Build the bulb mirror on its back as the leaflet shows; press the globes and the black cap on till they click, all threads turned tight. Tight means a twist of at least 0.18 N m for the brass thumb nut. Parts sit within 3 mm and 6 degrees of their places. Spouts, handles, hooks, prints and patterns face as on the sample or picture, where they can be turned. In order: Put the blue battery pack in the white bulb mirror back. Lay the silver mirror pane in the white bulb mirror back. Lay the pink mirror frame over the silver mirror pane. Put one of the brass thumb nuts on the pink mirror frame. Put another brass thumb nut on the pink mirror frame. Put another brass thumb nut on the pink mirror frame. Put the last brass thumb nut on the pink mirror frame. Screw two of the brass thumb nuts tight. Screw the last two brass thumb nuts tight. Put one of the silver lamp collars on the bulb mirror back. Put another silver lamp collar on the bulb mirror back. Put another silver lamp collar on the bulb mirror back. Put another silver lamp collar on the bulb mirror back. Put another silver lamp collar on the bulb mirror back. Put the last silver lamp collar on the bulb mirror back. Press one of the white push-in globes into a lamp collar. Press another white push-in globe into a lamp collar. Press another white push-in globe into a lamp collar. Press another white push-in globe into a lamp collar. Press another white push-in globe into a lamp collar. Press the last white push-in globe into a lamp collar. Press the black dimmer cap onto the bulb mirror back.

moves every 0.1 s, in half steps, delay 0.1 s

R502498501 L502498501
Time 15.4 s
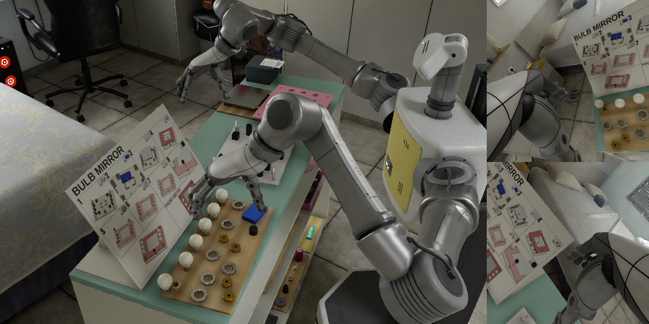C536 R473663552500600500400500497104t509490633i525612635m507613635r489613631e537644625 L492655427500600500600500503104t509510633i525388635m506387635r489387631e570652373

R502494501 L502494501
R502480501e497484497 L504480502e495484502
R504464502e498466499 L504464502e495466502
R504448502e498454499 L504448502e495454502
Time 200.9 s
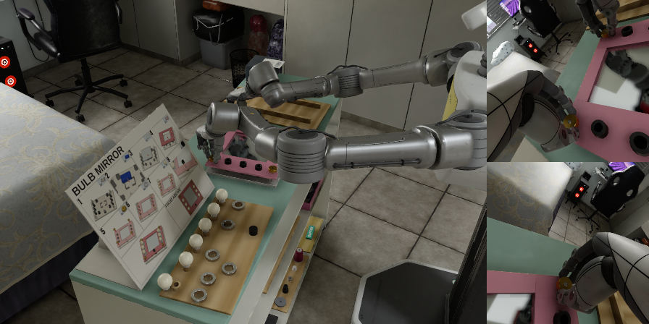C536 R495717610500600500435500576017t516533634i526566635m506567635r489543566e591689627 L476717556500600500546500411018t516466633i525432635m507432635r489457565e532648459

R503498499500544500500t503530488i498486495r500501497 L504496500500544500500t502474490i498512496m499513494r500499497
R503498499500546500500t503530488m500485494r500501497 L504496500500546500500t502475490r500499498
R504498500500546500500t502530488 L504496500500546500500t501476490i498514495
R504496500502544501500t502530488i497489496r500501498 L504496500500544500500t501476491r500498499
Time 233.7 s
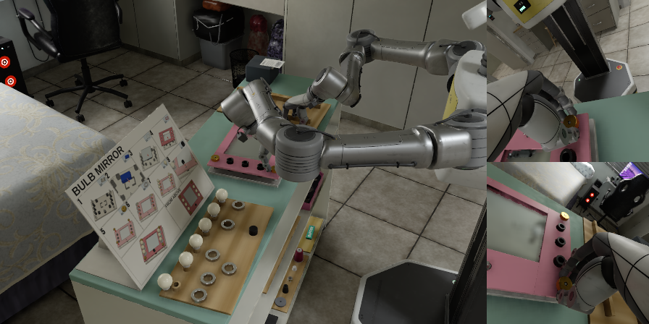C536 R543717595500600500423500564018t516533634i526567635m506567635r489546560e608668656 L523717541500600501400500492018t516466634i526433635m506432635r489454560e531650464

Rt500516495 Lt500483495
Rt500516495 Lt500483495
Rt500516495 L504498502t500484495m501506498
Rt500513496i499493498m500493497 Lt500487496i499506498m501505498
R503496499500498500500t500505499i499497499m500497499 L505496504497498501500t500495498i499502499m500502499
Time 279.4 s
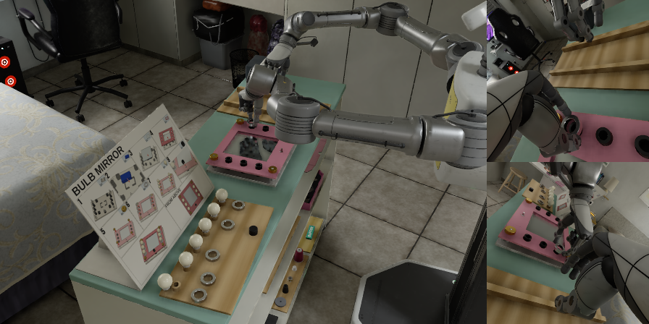C536 R530700642489598487438483423036t514525634i526577636m506576635r489544571e636650674 L508714607500600500532500405021t514477634i516428635m507452573r489455565e533649497

L503514497t499494499
Lt499494499
Lt499494499
Lt499494499
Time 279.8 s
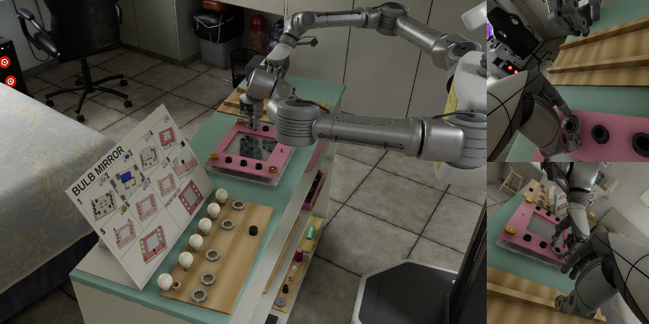C536 R530700642489598487438483423036t514525634i526577636m506576635r489544571e636650674 L509717607500600500532500405021t514477634i516428635m507452573r489455565e533651497

Lt499494499
Lt500497500i501503500
Lt500499500i500501500
L501498498500502500500t500501500i500499500
hold
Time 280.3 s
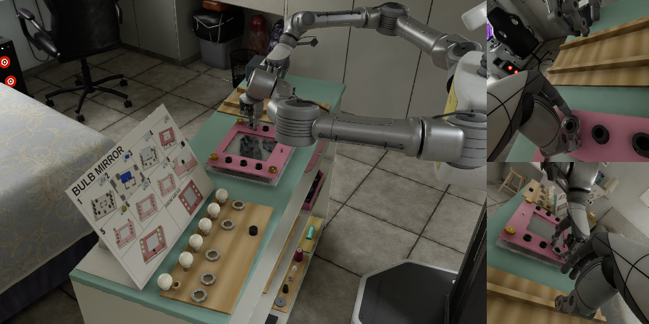C536 R530700642489598487438483423036t514525634i526577636m506576635r489544571e636650674 L509717607500600500532500405021t514477634i516427636m507452573r489455565e533651497

Lt500501500i500499500
Lt500501500i500499500
L502490495t500504500i500496500
L500472489500498500500t499507500i500490500m500500502r500501503
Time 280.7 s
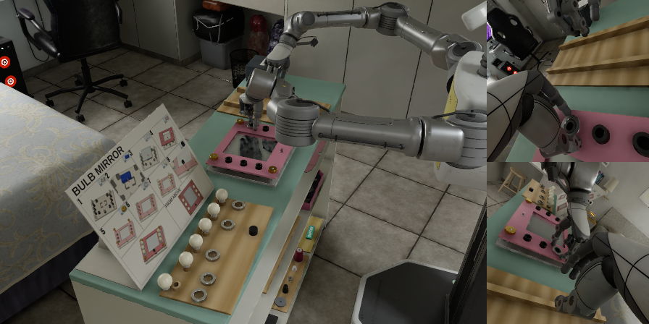C536 R530700642489598487438483423036t514525634i526577636m506576635r489544571e636650674 L508717608500600500531500405023t514478634i516426636m507452573r489455565e533651497

L497458472500496500500t499509500i500488500m500501504r500501504e496472479
L492460439500496500500t499506500m500501506r500501505e491468452
R502496496 L486470410500496500500t500502500
L480478392500496500500t500499500m500500503r500500502
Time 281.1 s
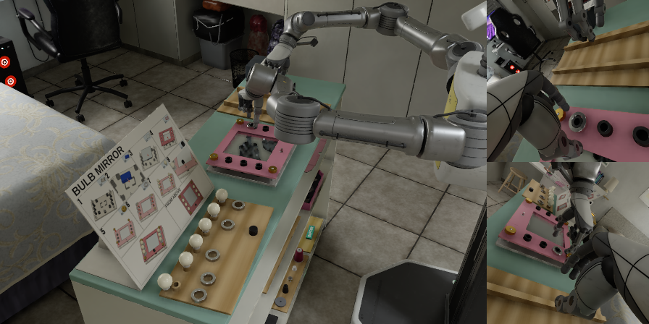C536 R530700642489598487438482423036t514525634i526577636m506576635r489544571e636650674 L508711602500600500533500406037t512486634i516414636m507453577r489457569e532646491

L481484386500496500500
L481490386499494497500e502486404
L481492386499494497500e508482405
L481492386
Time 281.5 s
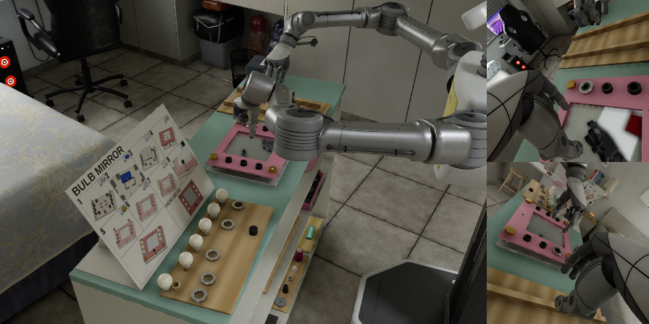C536 R530700642489598487438483423036t514525634i526577636m506576635r489544571e636650674 L503707580499600500537501407036t513486634i516413636m507453580r489457571e531642470

L479494385498496499500
L479496385498494499500
L480496384
L481496386500496500500e530484419
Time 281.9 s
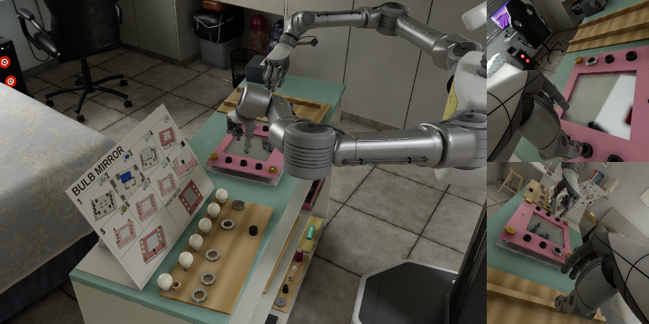C536 R530700642489598487438482423036t514525634i526577636m506576635r489544571e636650674 L499706556500600500540500408036t513486634i516413636m507453580r489457571e535640449

L481498386500494500500
L480498388498494499500
L480500388499496497500
L480500388498496499500
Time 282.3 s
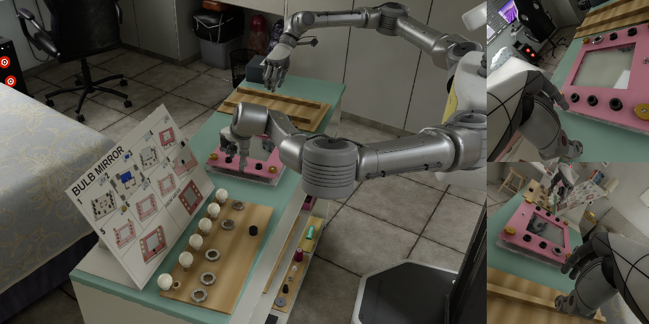C536 R530700642489598487438483423036t514525634i526577636m506576635r489544571e636650674 L495706533499600500543501410036t513486634i516413636m507453580r489457571e542637431

L481502386498494499500
L482502389500494500500
L482504389500496500500e538488454
L481502391500496500500
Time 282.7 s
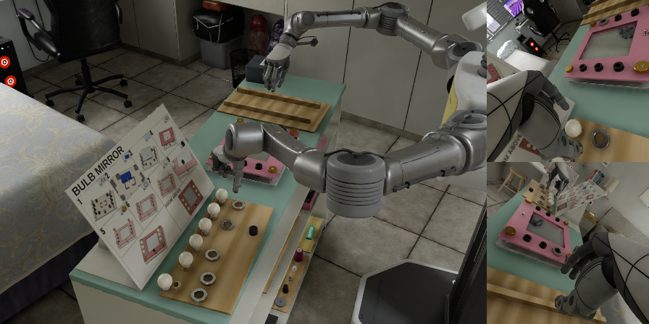C536 R530700642489598487438483423036t514525634i526577636m506576635r489544571e636650674 L490706509500600500547500412036t513486634i516413636m507453580r489457571e552635417

L479504390498494499500
L481506391498494499500
L482506389498494499500
L482508389
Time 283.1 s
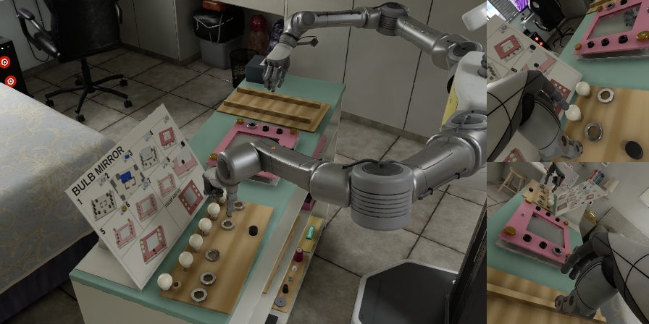C536 R530700642489598487438483423036t514525634i526577636m506576635r489544571e636650674 L486707489500600500549500413036t513486634i516413636m507453580r489457571e561633407

L482510389500496500500
L481514391500494500500
L482518393498494499500e514502489
L482522400498496499500e507504494
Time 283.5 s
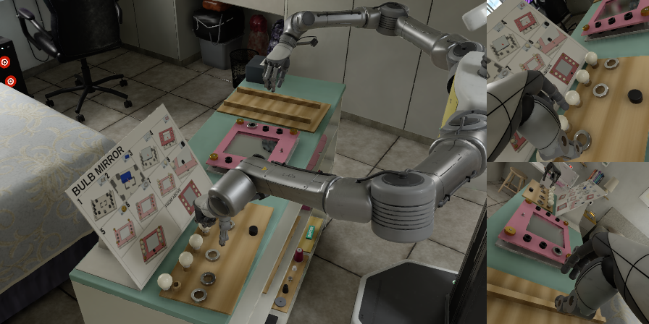C536 R530700642489598487438483423036t514525634i526577636m506576635r489544571e636650674 L482710463500600501553501415036t513486634i516413636m507453580r489457571e567634401

L485526416499496502500
L491532441
L495528467498498499500
L499514487
